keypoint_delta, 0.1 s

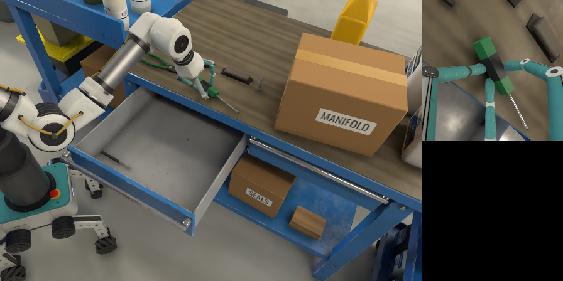R 21 713 782, 32 88 34, 93 -24 -27, 26, tips 0 -18 197, 22 14 199, -14 2 196. Base. Camera 904, 4 78 62, 100 -6 0

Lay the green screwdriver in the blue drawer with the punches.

R501499501513497495485504503t500507498i478485492m510504498 B500500500
